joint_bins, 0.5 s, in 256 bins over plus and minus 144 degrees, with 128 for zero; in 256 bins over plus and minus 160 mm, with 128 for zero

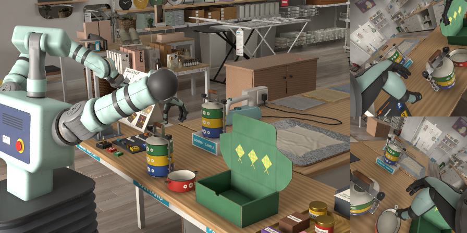R joints 132 91 -114 131 -124 68 -108, 471 -238 266, 6 21 -98, 97 -25 0, 50, tips 13 8 104, 18 71 105, 3 70 105. L joints 139 53 -121 110 107 -30 68, 502 24 264, -8 -19 -98, -90 44 -1, 49, tips 13 -9 104, 17 -71 105, 4 -70 105. Torso joints 221. Base. Camera -775 -1477 812, 68 67 -29, 69 -72 -4

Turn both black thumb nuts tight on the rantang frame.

129 130 128 128 129 129 126 159 128 128 128 128 128 128 128 128 128 129 130 127 129 129 128 127 157 128 128 128 128 128 128 128 128 128 128 128 128 128
